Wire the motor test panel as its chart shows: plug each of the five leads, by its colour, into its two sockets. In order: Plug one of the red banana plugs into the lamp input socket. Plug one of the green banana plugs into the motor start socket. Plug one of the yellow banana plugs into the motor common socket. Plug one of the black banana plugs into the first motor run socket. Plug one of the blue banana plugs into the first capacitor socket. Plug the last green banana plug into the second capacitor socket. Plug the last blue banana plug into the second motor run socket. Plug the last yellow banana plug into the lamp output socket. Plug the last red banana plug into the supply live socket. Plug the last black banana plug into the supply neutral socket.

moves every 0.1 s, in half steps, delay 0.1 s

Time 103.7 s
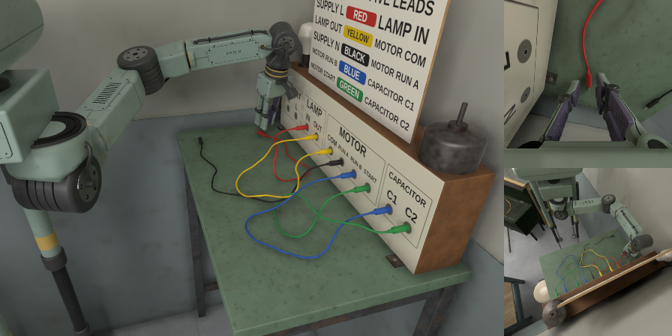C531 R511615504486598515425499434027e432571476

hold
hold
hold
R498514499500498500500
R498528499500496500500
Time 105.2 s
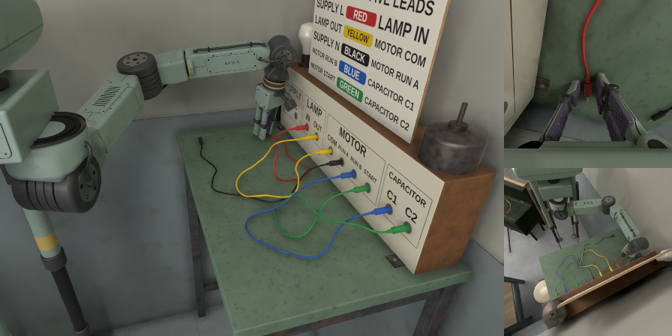C531 R510622505486598515426500433027e431574477

hold
hold
R502504501
hold
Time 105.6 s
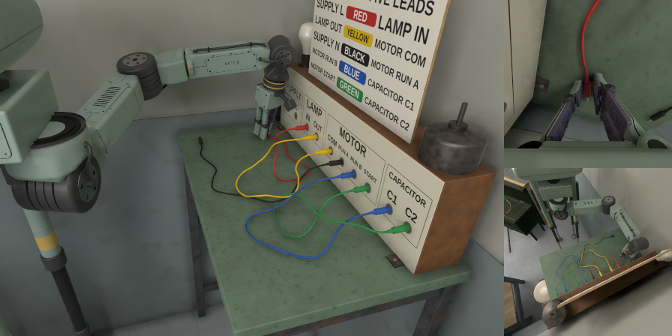C531 R510623504486598515426499433011e431574477

hold
hold
hold
R502492501
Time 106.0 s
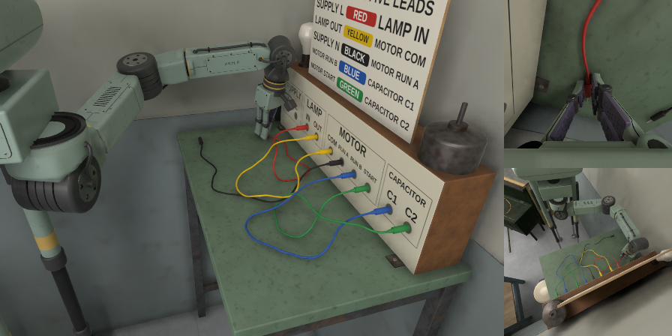C531 R510623504486598515426499433011e431574477

R502472501
R501450498500512500500
R502436494502530501500
R503434492502544501500e490466492
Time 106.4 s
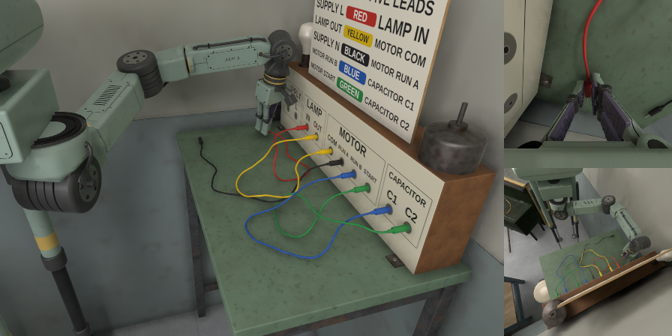C531 R510617505486598515424500435011e431571477

R503436491500550500500e486464491
R503446491500554500500
R503466492500554500500
R503482492500554500500
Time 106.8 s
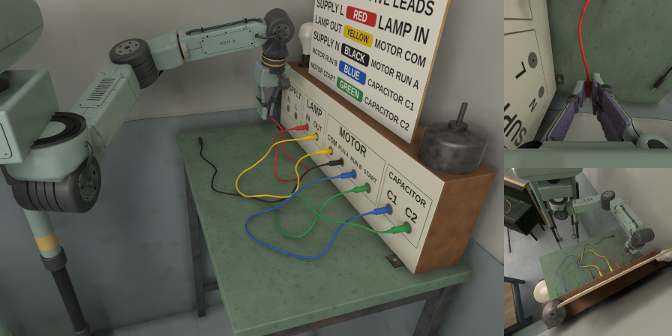C531 R511605503492598520407500464011e429565475

R503490492500552500500
R502492494500550500500e482500504
R502492494498552499500e482500504
R503494492500554500500e482504504
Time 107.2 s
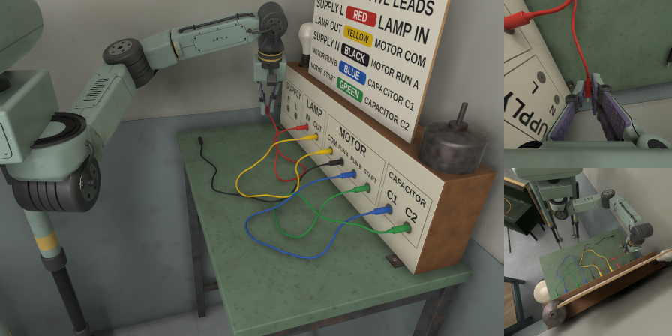C531 R512601501501598521400500506011e424565476

R503496492500554500500e483510505
R503496492500552500500e485510505
R503496492499552502500e488510504
R503496492500554500500e490510505
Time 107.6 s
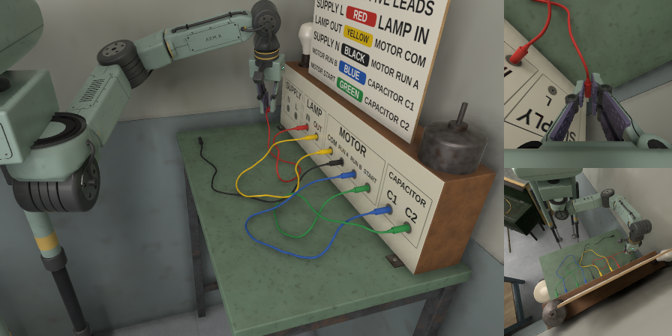C531 R512601500508598519408500538011e421567477

R503498492500552500500
R503498492500552500500
R503500492500554500500
R504500495500552500500
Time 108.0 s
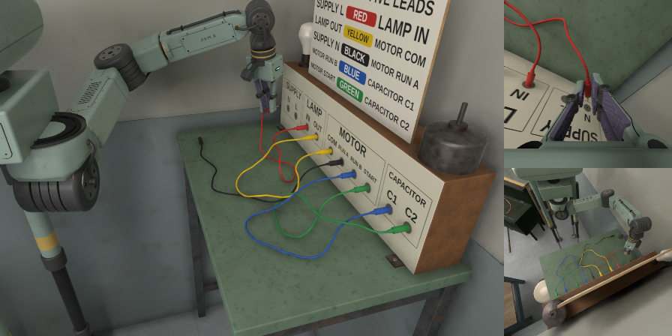C531 R513600498515598514432500574011e419571478

R504500495500552500500e497510503
R504500495500550500500
R504502495500544500500
R511512498500530500500
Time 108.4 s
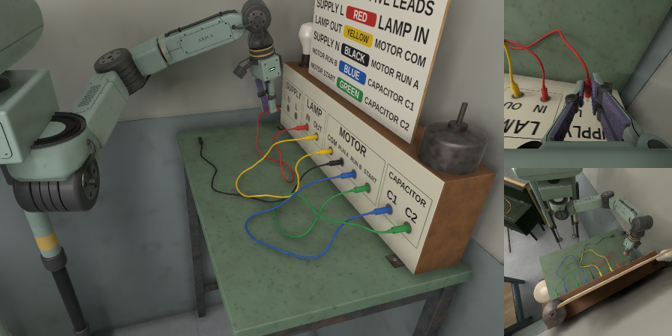C531 R513600497519598509459500591011e418572479

R523524500500514500500
R529528502
R525524502
R514512503
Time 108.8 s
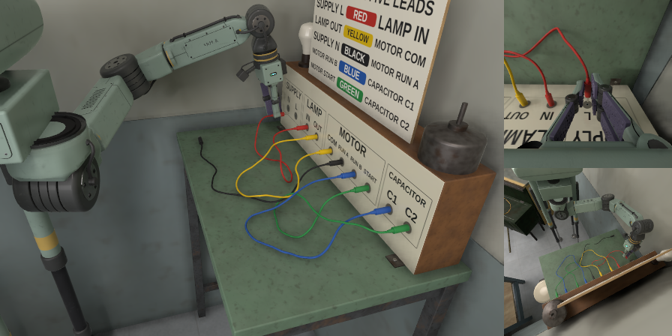C531 R517604497520598506472500596011e422576479

R506504502
hold
hold
hold
hold
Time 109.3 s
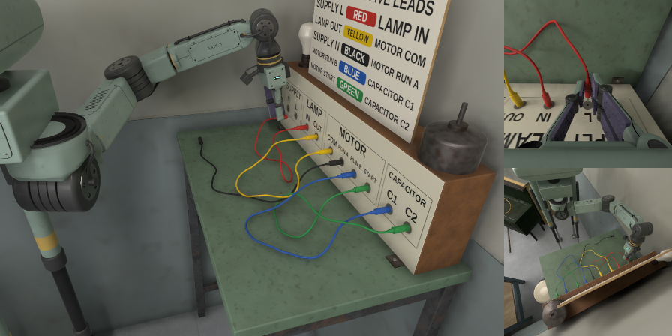C531 R519605497520598506472500596011e423577479

R502500501
R508500503
R511500504
R512500502e510490497
R512500502
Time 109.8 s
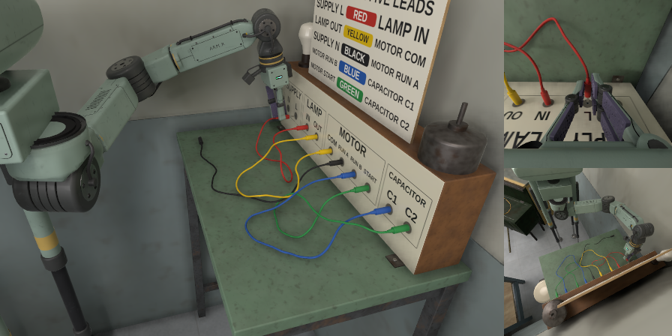C531 R521606498520598506472500596011e425576479

R511500504
R511502504
R511500504
R511500504
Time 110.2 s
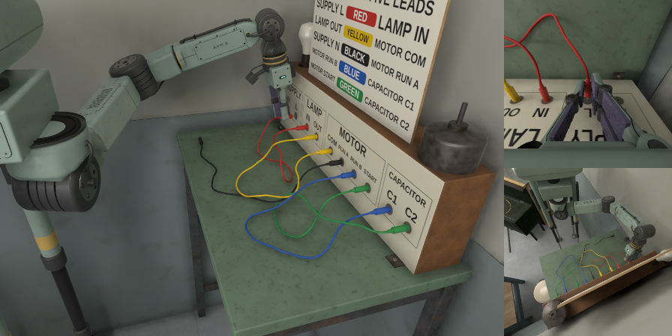C531 R523605498520598506472500596011e427575478

R514500503501500498500
R514500503501500496500
R514500503501500496500
R518500504
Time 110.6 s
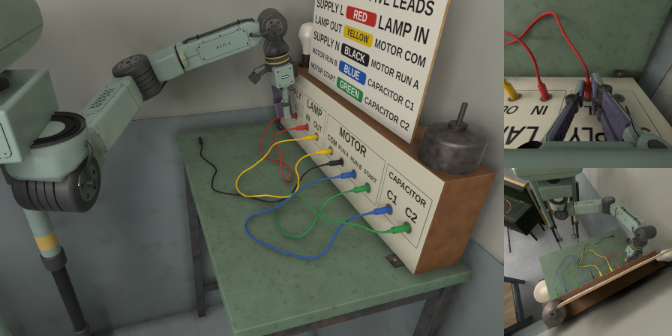C531 R525605499520598506472500596011e429575478

R520502505502500494500
R518502504
hold
R510500501501500496500
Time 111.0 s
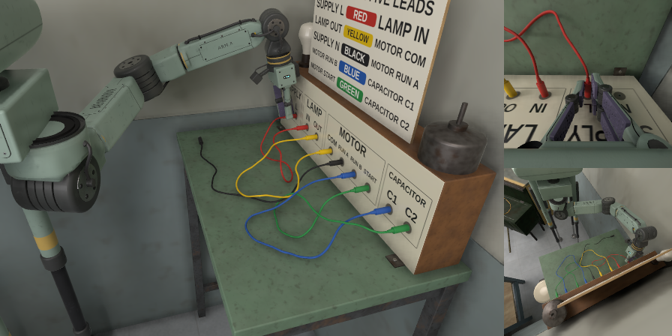C531 R526605499520598506472500596011e430576478

R506500502501500498500
R502500501500500500500
R498500499
R496500499
R496500499500500500500
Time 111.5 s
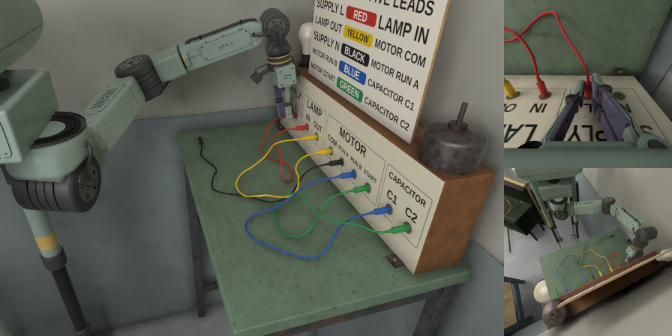C531 R526605499520598506472500596011e430575478

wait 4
R500500500500500500500
hold
hold
hold
R498500499500500500516
hold
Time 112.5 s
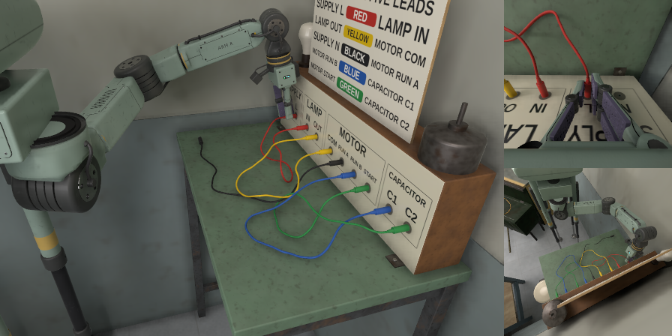C531 R526605499520598506472500596011e430576478

hold
hold
hold
hold
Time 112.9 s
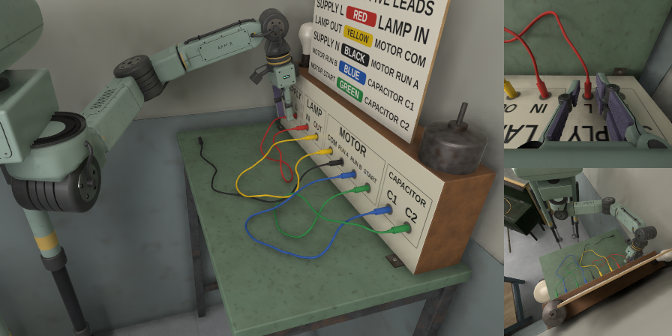C531 R525605499520598506472500596027e430576478

R500498500
R498496499
R494488498499500502500
R486472497
R474462495500494500500
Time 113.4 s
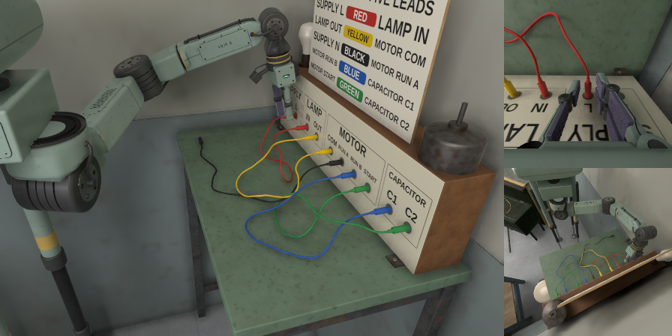C531 R525605499520598506472500596027e429575478

R454464492500480500500
R439472491500464500500e444480503
R431486492500454500500e435482502
R424498492498448499500e427488502
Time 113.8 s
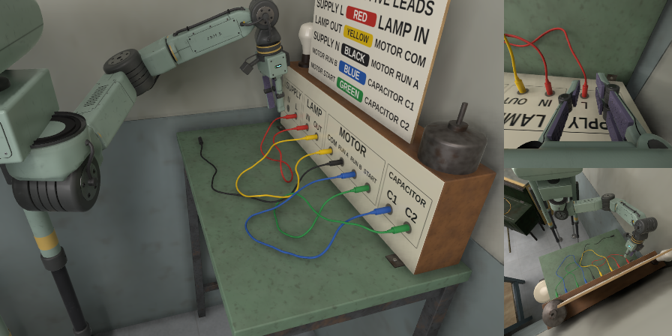C531 R515597497519598510456499590027e419571478

R426504493497448501500
R430504494497448501500
R431504492499448502500
R426504493500446500500e441488492
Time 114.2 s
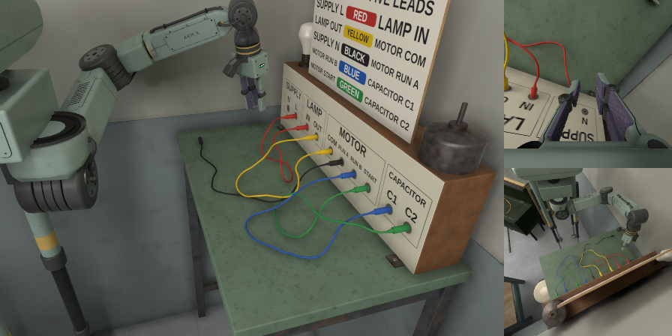C531 R502597496515598515430500571027e409570478

R428504493500448500500e440488489
R426506493497448501500e443490488
R429508492497448501500e447492487
R431512492497448501500e450492486
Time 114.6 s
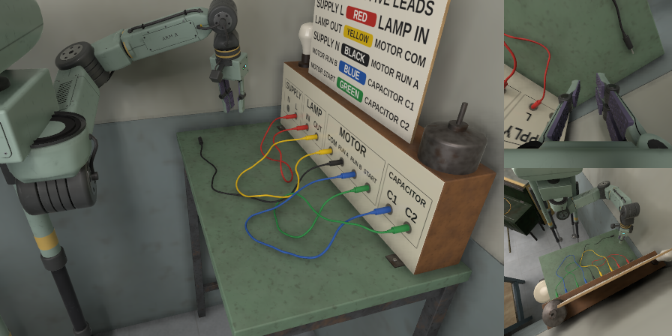C531 R486599494509598520408500540027e396568476

R434522494500448500500e452494485
R438536495500450500500
R439558493499450502500
R444568495497456501500e454496481
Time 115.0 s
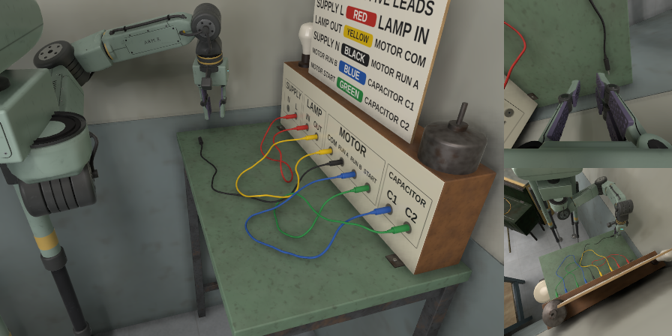C531 R473603493501598522400500504027e385567473

R461558497497468501500e462482480
R477536498500480500500e479486486
R491518497
hold
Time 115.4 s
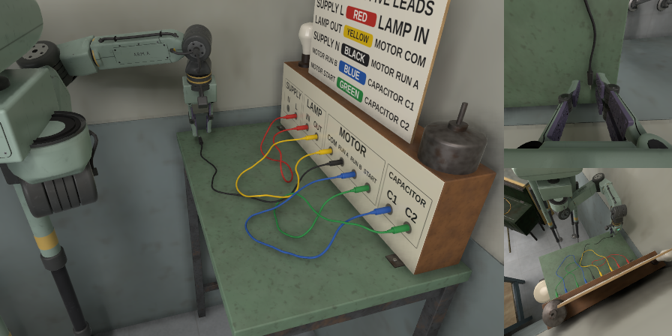C531 R464615492496598521402500479027e377567470

hold
hold
hold
R500514500500496500500
R498528499500492500500
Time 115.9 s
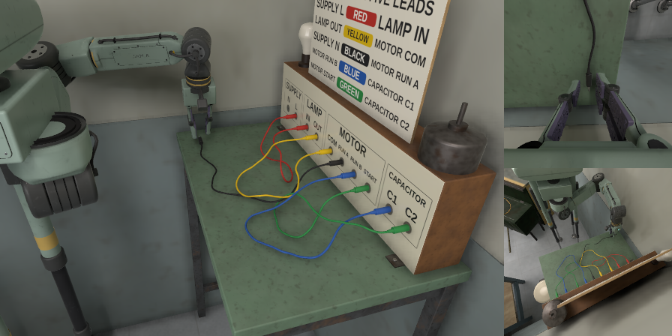C531 R464615491496598521402500478027e377567470

R498532499
R498526499500496500500
R498520499
R500516500
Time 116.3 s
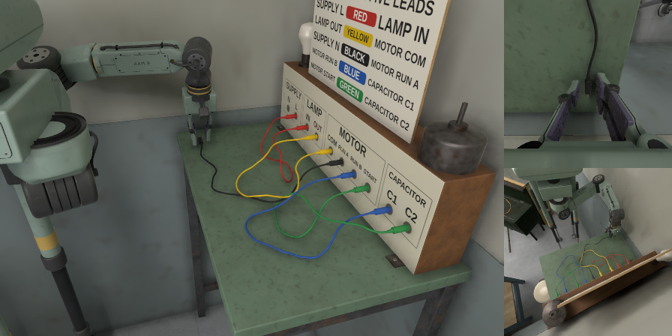C531 R464621491495598520403500474027e377569471

R500510500
hold
hold
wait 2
R500504500500500500473
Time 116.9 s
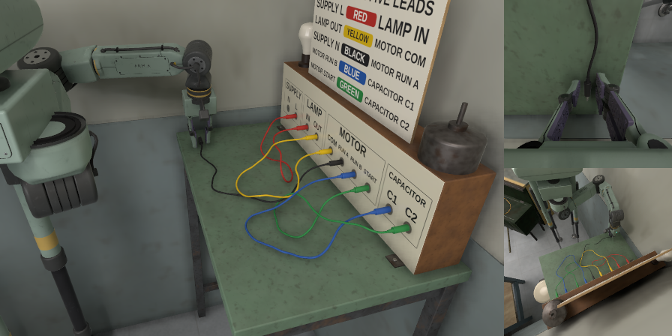C531 R463622491495598520403500474027e377570471

hold
hold
hold
hold
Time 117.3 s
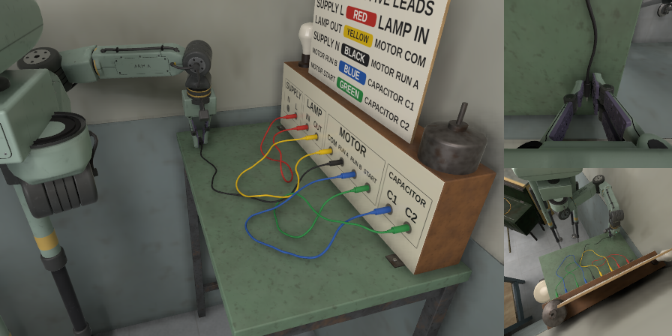C531 R463623491494598520403500474011e377570471

hold
hold
hold
R504492501
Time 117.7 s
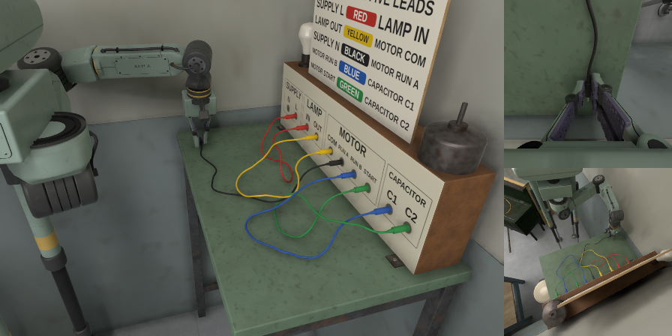C531 R463623491494598520403500474011e377570471

R506472502
R513448505500512500500e510476497
R528426512500530500500e523470500
R546422519500544500500e534476506
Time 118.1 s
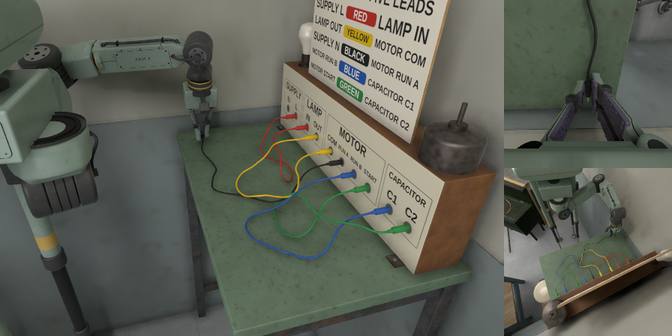C531 R465615492496598521402500480011e378568471

R560432523500550500500e549482511
R560450523500552500500
R552470521502552501500
R548484521503552499500
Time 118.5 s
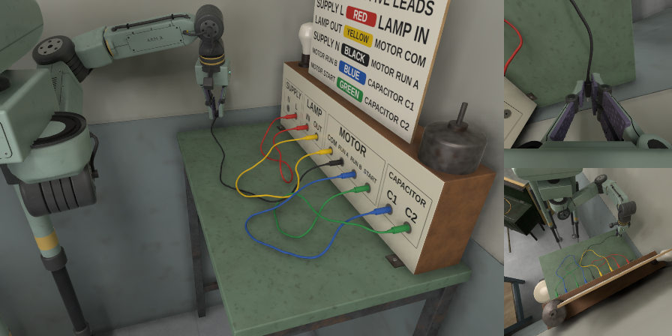C531 R478602497504598520402499520011e389565473

R548490519501552498500
R550494520501550498500e534512512
R552496521502552501500e538510512
R552496521502552501500e541512510
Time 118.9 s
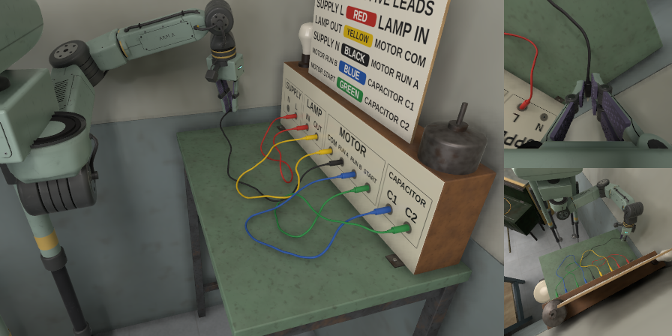C531 R487601501510598518413500550011e394567476

R552496521500552500500e541516510
R554496521501552498500e543514509
R554496521501552498500e544512507
R552498521503552499500e547512506
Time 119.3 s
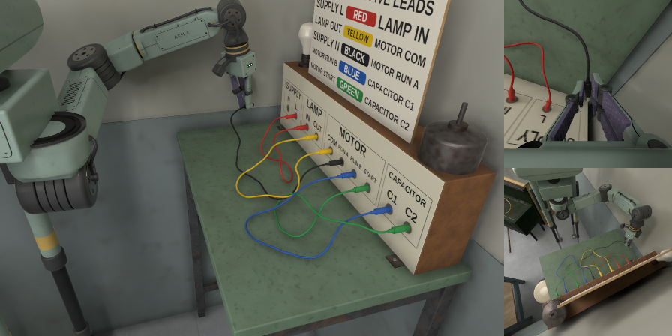C531 R499600506517598512441500581011e406570478

R548500519503550499500e547510504
R543500515503544499500e544508503
R538504513500532500500e538508501
R534514512500520500500e532510501
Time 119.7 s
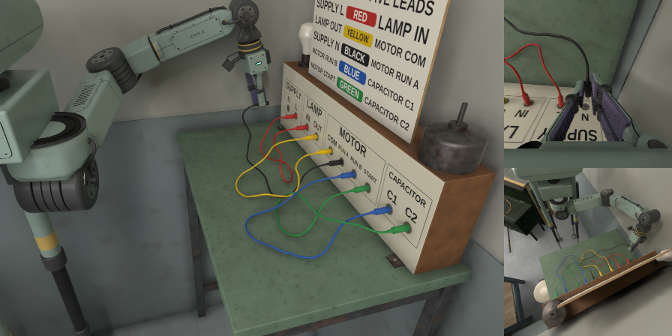C531 R508600509520598506469500595011e416572479

R534528512e532512501
R531530509
R525522507
R514510503
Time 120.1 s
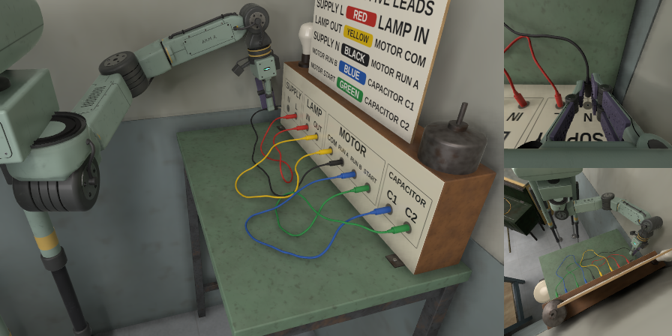C531 R514605511520598505472500596011e421574479

hold
hold
R500500500
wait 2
R504500501
R508500503500502500500
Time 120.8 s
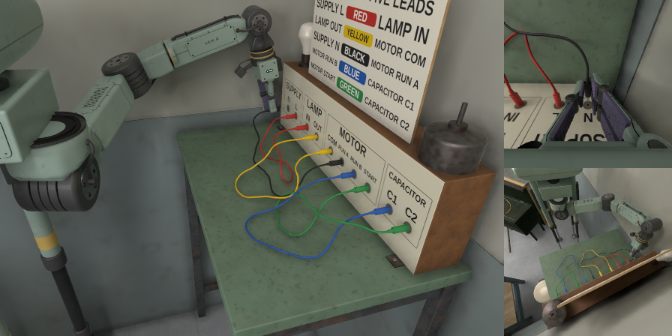C531 R515605512520598506472500596011e422574479

R511500504500504500500
R512500502
R511500504
R511500504
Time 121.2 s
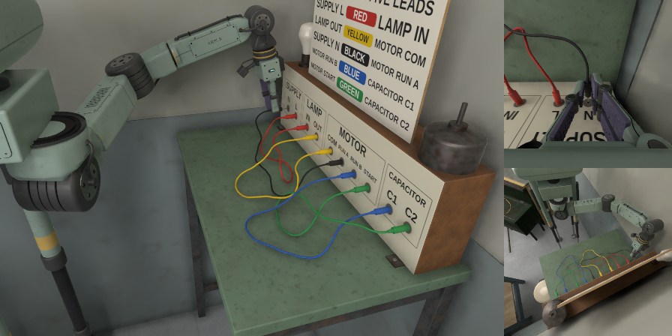C531 R517605512520598505474500596011e425575479

R511500504503500499500
R512500502
R512500502
R514500503501500498500
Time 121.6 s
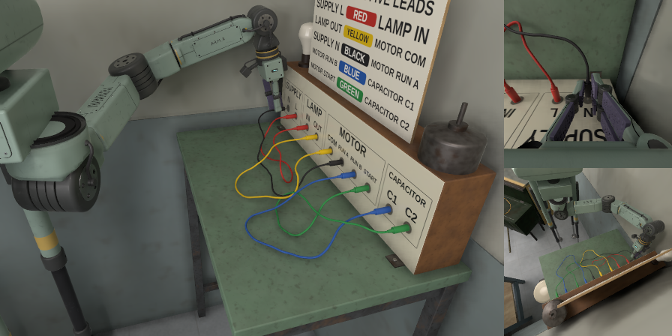C531 R519605513520598506474499596011e427574478

R516500504
R514500503499500496500
R518500504
R520500503502500494500
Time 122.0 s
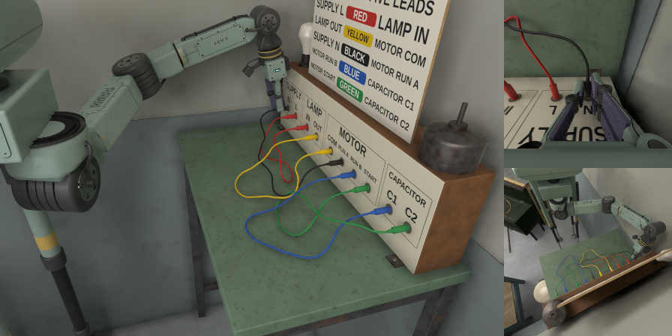C531 R521605513521598505474500596011e429575478

R520500503
R514500503
R512500502
R508500501501500496500
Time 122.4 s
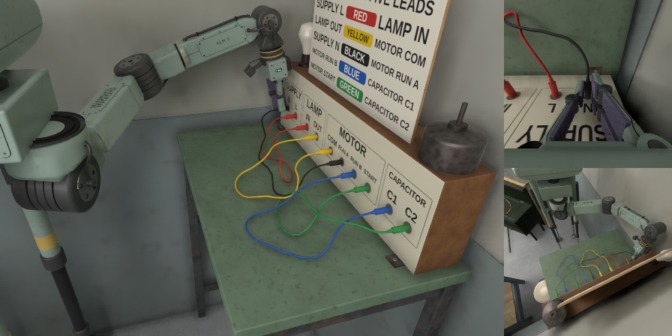C531 R522605514521598506474500596011e430575478

R504500499501500498500
R500500500
R496500499500502500500
hold
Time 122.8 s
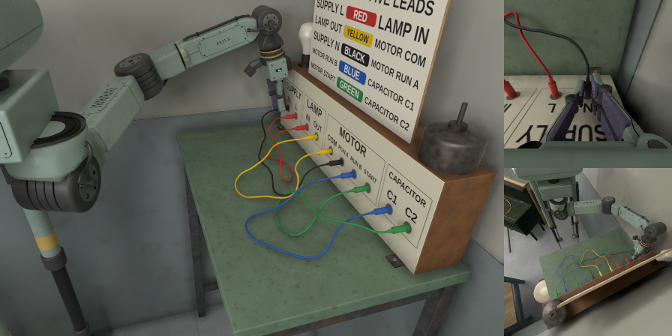C531 R522605514520598506473500596011e430575478

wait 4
R500500500500500500500
hold
hold
hold
R498500499500500500516
hold
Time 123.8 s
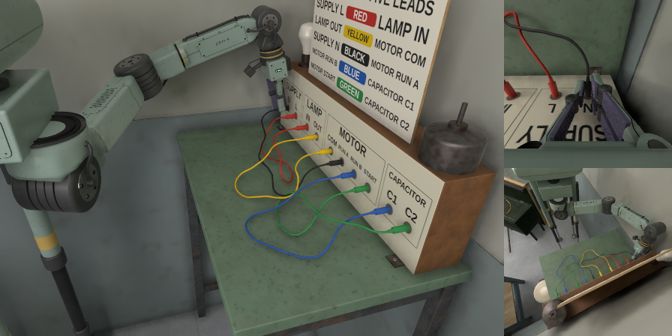C531 R522605514521598506474499596011e430575478

hold
hold
hold
hold
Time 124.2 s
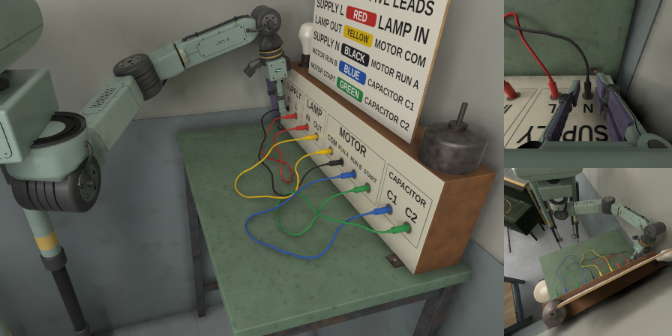C531 R521605514521598506474499596027e429575478

hold
R500496500
R496490499
R489476496
R475460493499500502500
R446448485
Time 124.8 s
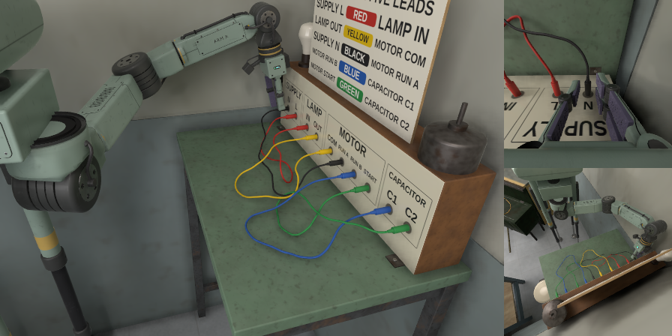C531 R520602513521598506474499596027e429574478

R417444477e420480503
R391452472498500499500e395480503
R382458466
R382466466e390492493
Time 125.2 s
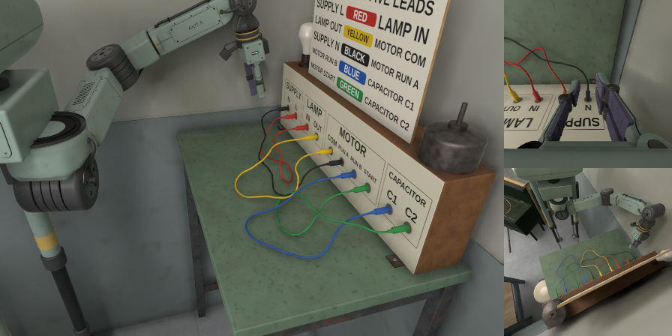C531 R499591507521598506474499596027e409569478

R390468469e393472479
R415476476e417470477
R446484485
R475494493
